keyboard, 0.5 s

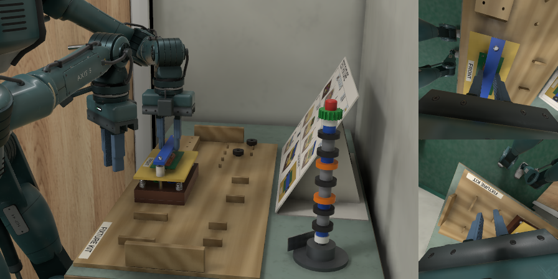R -175 400 1082, 0 100 1, -59 0 80, 23. L -87 447 1329, 0 100 0, 99 0 -14, 23. Base. Camera 557, 0 31 95, 100 -1 0

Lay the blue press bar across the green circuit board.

L> a2 f4 x10
